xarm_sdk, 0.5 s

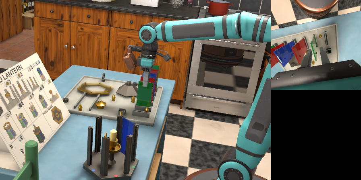R 418 -290 146, 0 0 -100, 36 93 0, 27. Camera 789 1118 731, -21 -89 -39, -98 19 8
arm.set_servo_cartesian([418.0, -290.5, 146.1, 179.9, 0.0, 159.0])
arm.set_gripper_position(205)

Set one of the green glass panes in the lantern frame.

arm.set_servo_cartesian([418.2, -289.9, 122.2, 179.9, 0.0, 159.0])
